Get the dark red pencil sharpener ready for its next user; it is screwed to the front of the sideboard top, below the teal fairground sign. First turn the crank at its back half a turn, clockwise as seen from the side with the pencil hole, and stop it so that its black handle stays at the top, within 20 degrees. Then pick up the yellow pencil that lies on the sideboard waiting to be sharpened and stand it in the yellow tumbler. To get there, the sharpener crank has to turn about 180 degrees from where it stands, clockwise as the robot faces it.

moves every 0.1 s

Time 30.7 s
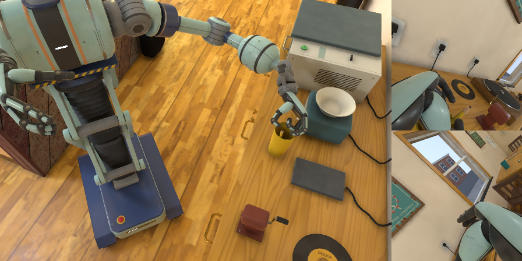C555 R434597338599515494494499400096t515488623i521606624m504606625r487607622e336632323 L569679375446543428420501561019t517477607i517430608m507456573r490460566e518663487

L501495506
L504490510
L508482516
L512475521e509484497
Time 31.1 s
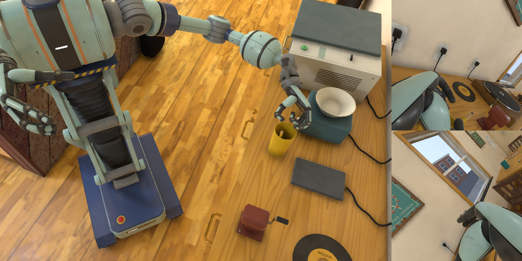C555 R434597338599515494494499400096t515488623i521606624m504606625r487607622e336632323 L572675378446543428420501561019t517477606i517430608m507456574r490460566e518661488

L514469525
L515466526
L514466524
L513467521
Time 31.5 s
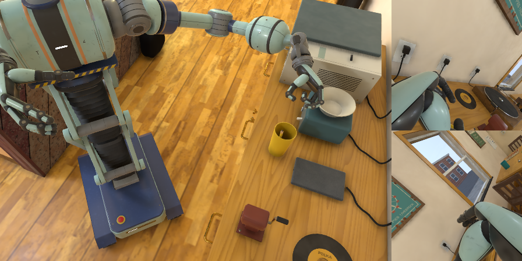C555 R434597338599515494494499400096t515488623i521606624m504606625r487607622e336632323 L580660389446543428420501560019t517477606i517430608m507456574r490460566e520656490

L509473517
L505480512
L501489507
hold
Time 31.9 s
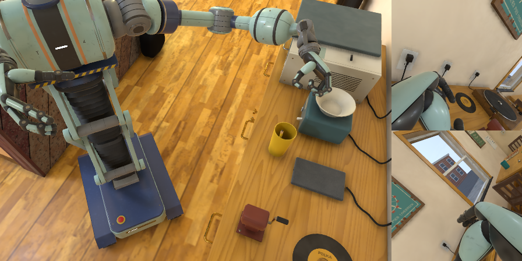C555 R434597338599515494494499400096t515488623i521606624m504606625r487607622e336632323 L582653393446543428420501561019t517477606i517430608m507456574r490460566e521653489

hold
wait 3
L497500501
hold
hold
